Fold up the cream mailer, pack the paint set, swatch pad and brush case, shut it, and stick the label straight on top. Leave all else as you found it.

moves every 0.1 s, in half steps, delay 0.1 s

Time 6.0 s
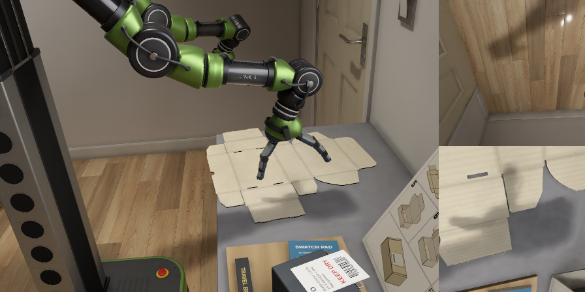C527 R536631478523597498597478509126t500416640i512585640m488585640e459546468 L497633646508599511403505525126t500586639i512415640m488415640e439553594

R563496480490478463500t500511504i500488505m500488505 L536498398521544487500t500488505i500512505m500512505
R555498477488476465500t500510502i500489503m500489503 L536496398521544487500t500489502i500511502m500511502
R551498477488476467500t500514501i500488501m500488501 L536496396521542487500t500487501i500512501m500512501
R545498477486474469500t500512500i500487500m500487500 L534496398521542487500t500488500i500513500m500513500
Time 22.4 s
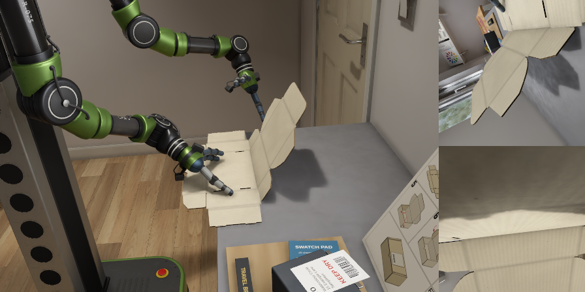C527 R491650507579560515485495599126t500404632i512594634m488593634e402565459 L514622568504534406540586532126t500594633i512408634m488407634e432559582

Rt500505503i500496502m500498501 L432502532539478520500
Rt500506504m500497502 L434502526541478522500
Ri500496503 L441506519541478520500
Rt500504503i500496502m500499500 L450510505541480518500
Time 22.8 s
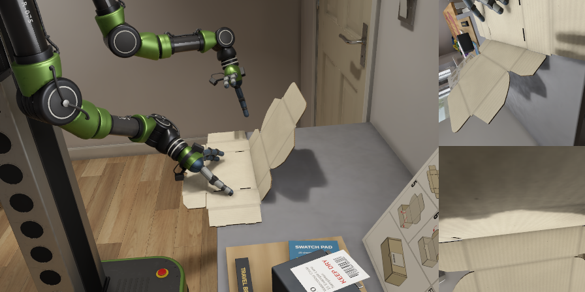C527 R491650507579560515485495599126t500405632i512594634m488591636e402565459 L504623574510554416524580555126t500594633i512407634m488407634e418563577

Ri500497502m500501500 L461516486543480514500
Rt500503502m500502499 L476524465543482510500
Rt500503502i500498501 L489530443546482509500
L500536428546484505500
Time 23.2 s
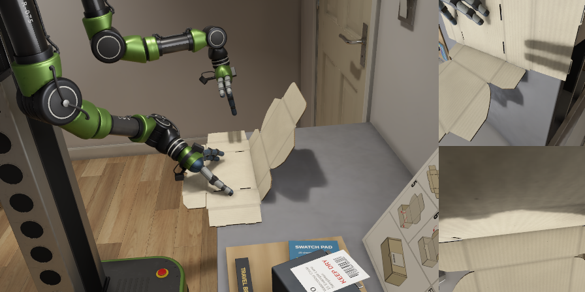C527 R491650507579560515485495599126t500405632i512594633m488591635e402565460 L498626572514573433511566575126t500594633i512407634m488407634e407565571

Rt500502501 L506538420548484503500
L509540416548486503500
Rm500501499 L511540414548486503500
Ri500498501 L511540414548486503500
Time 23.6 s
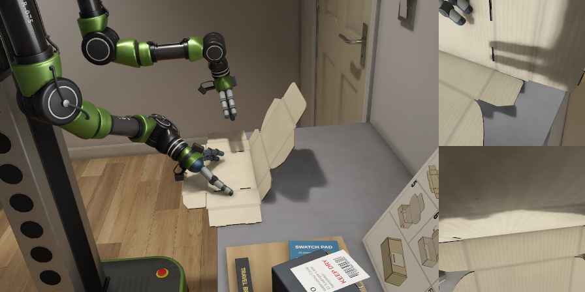C527 R491650507579560515485495599126t500405632i512594633m488592635e403565460 L498633560516589457502544590126t500594633i512407634m488407634e403565569

L509542414546486503500
L505546414548486501500
Rt500501501 L503548416544490500500
L500550424542492500500
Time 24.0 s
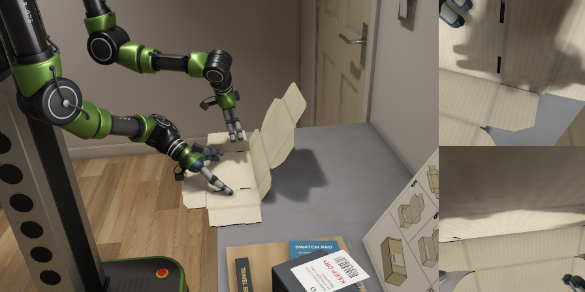C527 R491650507579560515485495599126t500405632i512594633m488592634e403565460 L500640547517597483494518598126t500594633i512407634m488407634e410565567

L497548442530496500500
Rt500503502m500499501 L498544466518498501500
Rt500504503i500497502m500498501 L497542486
Rt500505503i500496502 L500542496
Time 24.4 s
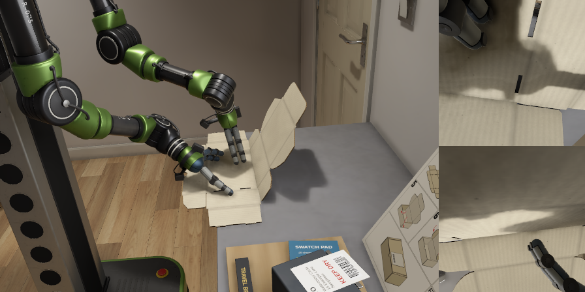C527 R491650507579560515485495599126t500405632i512594634m488592634e402565460 L500647539518598500492502600126t500594633i512407634m488407634e419563559

R498500496 L498536500500500500500
R496480496 L500522500
R486464497500500500500t500503502i500497502m500501500
R470454498498498496500t500501501i500499501 Lt500498501
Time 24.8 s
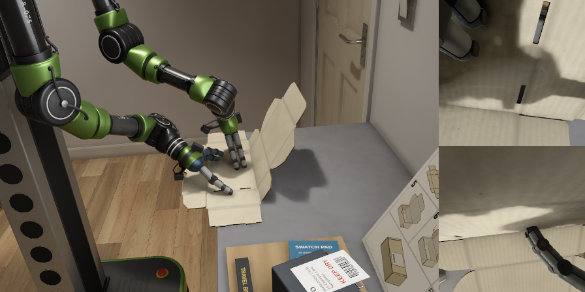C527 R490648506578560515485495599126t500408634i512591635m488590635e402565459 L500651538518598500492502600126t500596632i512407634m488407634e422562558

R444460499496498494500t500497499i500502499m500502499
R420476499493496490500 Lt500497502
R434490500
R460498500 Lt500497502
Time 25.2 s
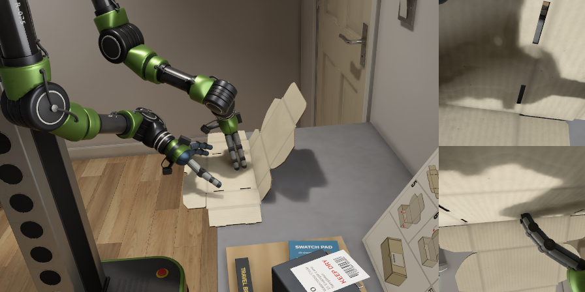C527 R481643506580558514484498599126t500406633i512592635m488592635e398565452 L500651538518598500492501600126t500595632i512407634m488407634e422562558

hold
hold
Lt500496503
L500500500500500500500i500501501
hold
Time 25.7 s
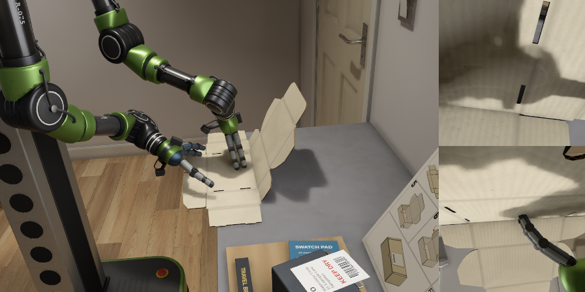C527 R478642506581557514483499599126t500405633i512593634m488593634e398565450 L500651538518598500492501600126t500595632i512406634m488407634e422562558

hold
hold
Lt500496502
hold
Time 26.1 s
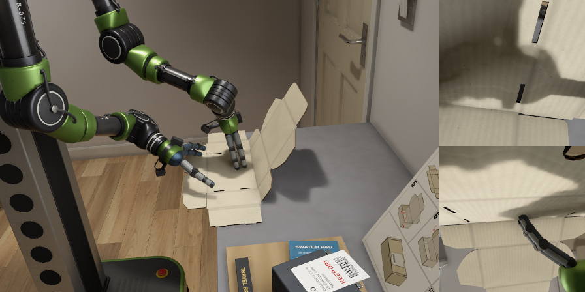C527 R478643506581557514483499599126t500405633i512593634m488593634e398565450 L500651538517598500492501600126t500594633i512406634m488407634e422562558

Li500502501
Lt500497502
hold
Lt500498502
R494500500 L498510502i500502502
R486500501498498498500 L498520504
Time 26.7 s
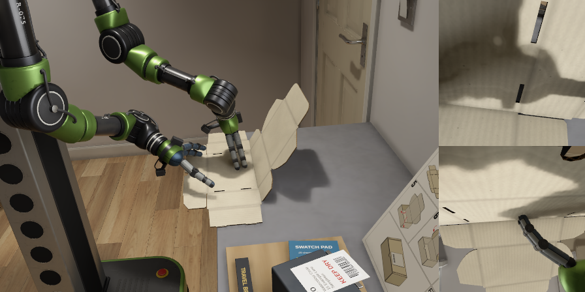C527 R478643506581557514483499599126t500405633i512593634m488593634e398565450 L500651538518598500492501600126t500594633i512406634m488407634e422562558

R460500502496498496500 L498522504
R428502502492496492500 Li500504502
R404502501491494487500 L498520504
R392502498489494485500 Li500505503
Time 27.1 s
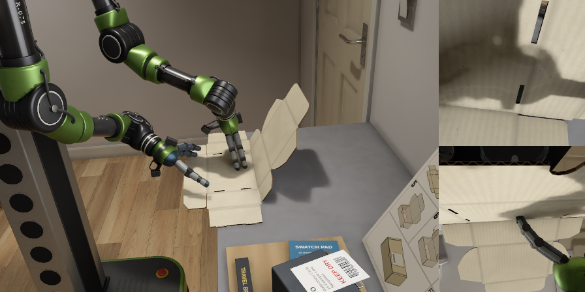C527 R473642506582555514482501598126t500405633i512593634m488593634e398564449 L500652538518598501492501600126t500595632i512405633m488407634e423562558

R390504498489494485500
R390504498489494487500 Lt500495503
R408522499491494489500 Li500505503
R434546498 Lt500495504
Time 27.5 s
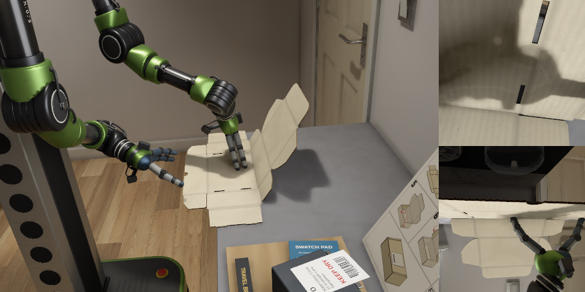C527 R457643506586550514480508598126t500405633i512593634m488593634e402564447 L500652538518598500492501600126t500595632i512406633m488407634e423562558

R464570500496498496500
R482584501 Lt500495504i500506504
R500584502 Lt500496503i500505503
R514580501 Li500504503m500503502
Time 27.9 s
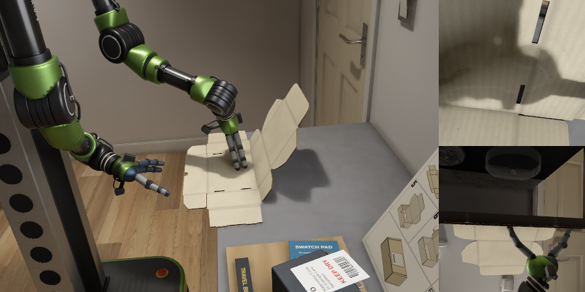C527 R446652506588546515478512597126t500405633i512593634m488593634e402565457 L500652538518598500492501600126t500595632i512406633m488407634e423562558

R534558500 Lt500492505i500507505m500506504
R554534501 Lt500487507i500511506m500510505
R570512500 Lt500488507m500508504
R578504500 Lt500491505i500509505m500504502
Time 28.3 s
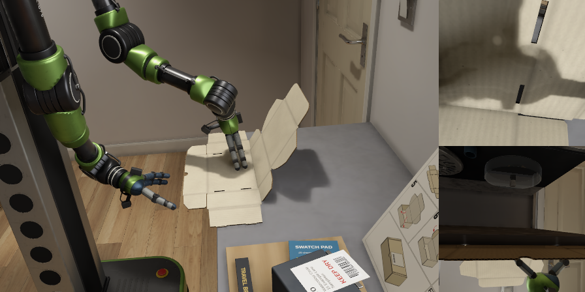C527 R450662506588546514478512597126t500405633i512593634m488593634e401564472 L500651538518598501492501600126t500594633i512405633m488410636e423562557

R562500501 Lt500494504i500506504m500501501
R538500500 Lt500496503i500505503m500499500
R516498501 Lt500497502i500504502
Lt500497502i500504502m500499499
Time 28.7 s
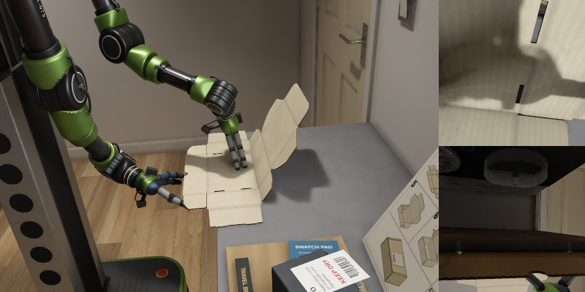C527 R461663506587547514478512597126t500405633i512593634m488593634e403564473 L500652538518598500492501600126t500594632i512405633m488410636e422562558

Lt500497502i500503502
Lt500498502m500498499
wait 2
R504502502 Lt500496503i500505503m500502501
Lt500494504i500506504m500504502
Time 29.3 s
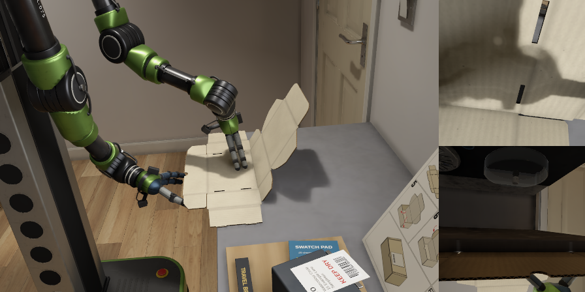C527 R461662506587547514478512597126t500405633i512593634m488593634e403564472 L500652538518598500492501600126t500596632i512405633m488408635e423562558

Lt500493504m500503501
R502502502 Lt500492505m500503502
hold
Lt500495504i500506503m500501501
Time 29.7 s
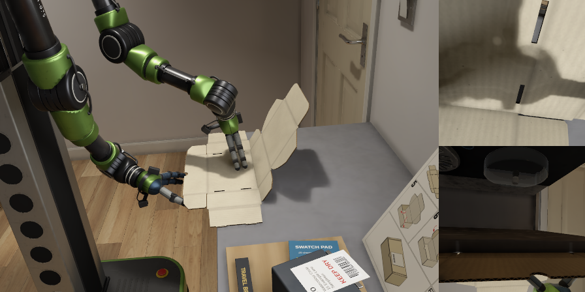C527 R461663506587547514478512597126t500405633i512593634m488593634e404564473 L500652538518598500492501600126t500595632i512405633m488410636e423562558

Lt500496503i500505503
R502496500t500503501i500494504m500494504 Lt500497502i500503502m500499499
R502482500500500502500t500509506i500488509m500488508
R502466498500500504500t500509506i500488508m500488508 Lt500497502
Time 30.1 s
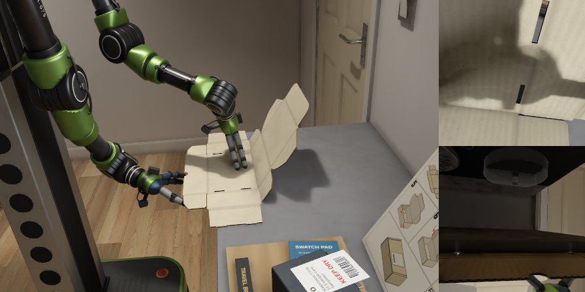C527 R461663506587547514478512597126t500406634i512592635m488592635e404564473 L500652538518598500492501600126t500595632i512406633m488410636e423562558

R498454498500500506500t500512508i500488508m500488508
R498450498500500508500t500512508i500487506m500489506 Lm500499500
R498448500500500508500t500511506i500488504m500488504
R504446502501502510500t500513504i500488502m500488502
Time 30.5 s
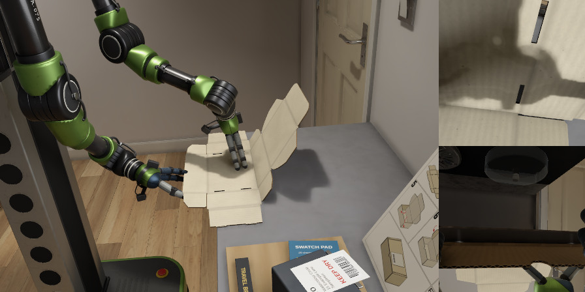C527 R461657506586549514478512597126t500419642i512577645m488577645e402565461 L500652538518598500492501600126t500595632i512405633m488408635e423562558

R510446503503504510500t500514501i500488500m500488500
R516446503503504512500t500512500i500489500m500489500 Lt500495503i500505503m500502501
R520450503503504512500t500511500i500489500m500489500 Lt500494504m500503502
R526452503503506514500t500511500i500489500m500488500
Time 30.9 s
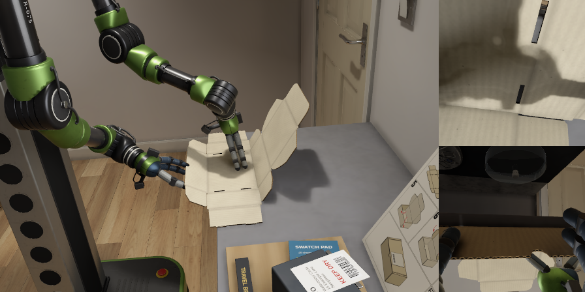C527 R462648506583554514479508597109t500435646i512560647m488561647e400565450 L500652538518598500492501600126t500595632i512405633m488408635e423562558

R532456504505506514500t500511500i500489500m500489500 Lt500496503m500501501
R538458504505506512500t500511500i500489500m500489500 Lt500497502i500504502
R544466504507506510500t500512500i500489500m500488500 Li500503502m500500499
R548472505508506508500t500512500i500496500m500495500 Lt500497502
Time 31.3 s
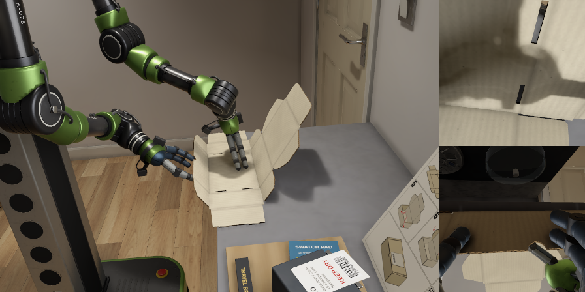C527 R465642506579560513482503598087t500445646i512549647m488549647e398564445 L501652538518598500491501600126t500595632i512406633m488409636e423562557

R552482505508508508500t500512500i500495500m500495500
R554488507508506506500t500502500i500498500m500498500 Lt500498502m500499500
R556498505508506506500t500510499i500490499m500490499
R554504505508506506500t500522497i500481497m500481497 Lt500497502
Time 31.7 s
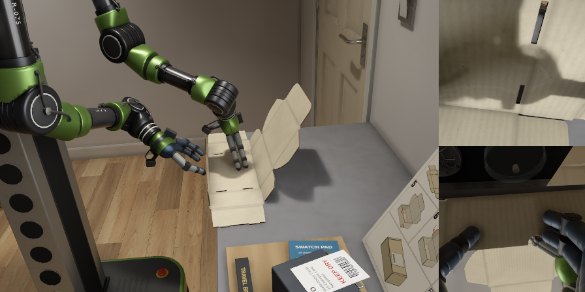C527 R473638506575565512487497599068t500456645i512541647m488540647e396564447 L501652538518598500491501600126t500595632i512405633m488408635e423562557

R550510505508506506500t500533492i500474494m500475494 Lt500494504i500505503m500502502
R544514504506506506500t500497501i500506501m500506501 Lt500493504m500503502
R538518504506506506500t500484503 Lt500493505i500506504m500504502
R532518502504506506500t500476505 Lt500492505i500507504m500504502
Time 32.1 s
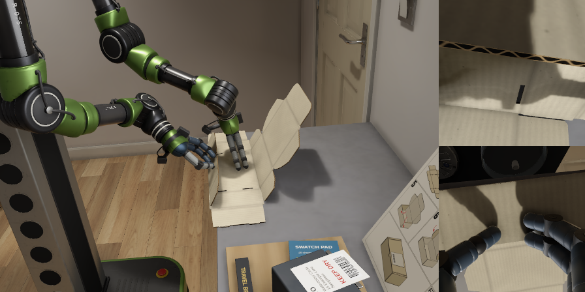C527 R481638506574567512491492599026t500479641i512522644m488522644e397565451 L501652538518598500491501600126t500595632i512405633m488408636e423562557

Rt500482502
Rt500487501 Lt500494504i500505504m500502501
R508510498t500488501 L494520504498502502500t500496503i500504503m500501500
Lt500497502i500504502m500499499
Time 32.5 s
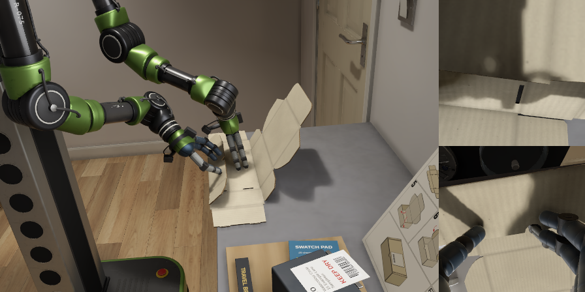C527 R484639507572568511494491599058t500462645i512538647m488537647e398565454 L501651538518598501491501600126t500594633i512406633m488410636e423562557

Lt500498502
R500508496500498500500 Li500503502
R484500497498494496500 Lt500498502m500499500
R466494496494490494500t500492500 L494520506t500496503i500503502m500500501
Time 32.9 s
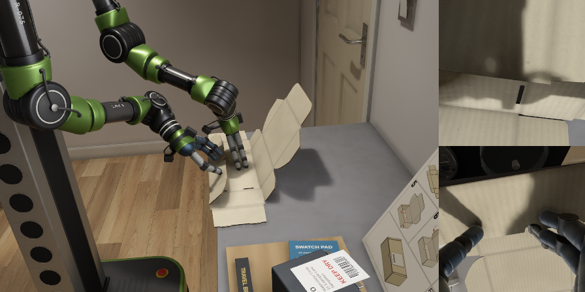C527 R484639507572568510494491599062t500459646i512538647m488537647e399565454 L501652538518598500490501600126t500596632i512406633m488409635e423562557

R452492497492488492500 Lt500493504i500505503m500502501
R442494499491488489500t500499500
R440502499491488489500t500502500
R440510499491490489500t500504500 Lt500495504
